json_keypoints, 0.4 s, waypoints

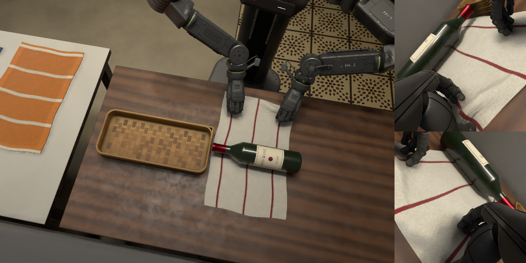R 463 18 12, 0 0 -100, 91 42 0, 55, tips 12 5 105, 18 73 105, 3 73 105, -10 73 102, -23 75 92. L 435 185 12, 1 0 -100, -100 9 -1, 38, tips 13 -18 104, 18 -66 105, 3 -71 105, -10 -63 102, -23 -64 92. Base. Camera 1012 49 973, -37 -12 -92, -36 93 2
{"right": {"points": [463.4, 18.3, 132.2, 429.5, 2.7, 12.2, 497.4, 34.2, 12.3], "thumb": [12.2, 5.5, 104.8], "index": [17.7, 73.2, 105.2], "middle": [3.5, 72.7, 104.9], "ring": [-10.4, 73.5, 102.3], "little": [-23.2, 75.0, 91.6]}, "left": {"points": [433.5, 185.5, 131.9, 405.9, 187.8, 11.6, 463.5, 182.3, 12.2], "thumb": [12.8, -17.9, 103.6], "index": [17.6, -65.6, 105.3], "middle": [3.1, -71.0, 104.9], "ring": [-10.1, -63.0, 102.1], "little": [-23.1, -64.4, 92.0]}, "base": [0.0, 0.0, 0.000]}

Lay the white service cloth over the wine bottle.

{"right": {"points": [462.9, 18.4, 129.5, 432.6, 4.4, 9.5, 493.6, 32.7, 9.6], "thumb": [13.2, 11.9, 105.0], "index": [17.7, 68.2, 105.2], "middle": [3.4, 70.5, 105.3], "ring": [-10.4, 67.5, 102.3], "little": [-23.2, 69.0, 91.6]}, "left": {"points": [434.1, 185.6, 129.2, 405.9, 187.9, 9.1, 462.5, 182.6, 9.2], "thumb": [12.8, -14.8, 104.7], "index": [17.6, -63.4, 105.3], "middle": [3.1, -65.8, 105.0], "ring": [-10.1, -60.7, 102.1], "little": [-23.1, -61.4, 91.9]}, "base": [0.2, 0.0, 0.000]}
